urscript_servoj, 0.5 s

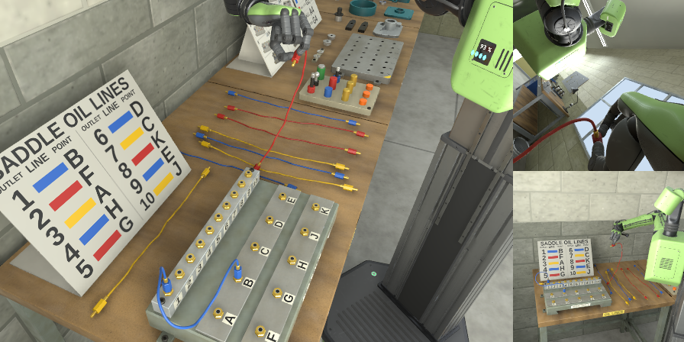R joints -18 98 106 73 56, 366 -247 365, 15 72 -68, -24 69 68, 2, tips 18 35 106, 18 59 109, 7 45 62, -10 43 56. Torso joints 807. Base. Camera 828 331 706, -41 -63 -65, -85 53 3
servoj([-0.3159, 1.7058, 1.8463, 1.2806, 0.9717])
rq_move(249)
set_thumb([0.018, 0.035, 0.106])
set_index([0.018, 0.059, 0.109])
set_middle([0.007, 0.045, 0.062])
set_ring([-0.010, 0.043, 0.056])
set_torso([0.807])
set_base([0.000, 0.000, 0.0000])

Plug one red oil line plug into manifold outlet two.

servoj([-0.3135, 1.7112, 1.8451, 1.3074, 0.9664])
rq_move(255)
set_thumb([0.020, 0.044, 0.101])
set_index([0.020, 0.051, 0.103])
set_ring([-0.010, 0.043, 0.055])
set_base([0.000, 0.000, 0.0001])
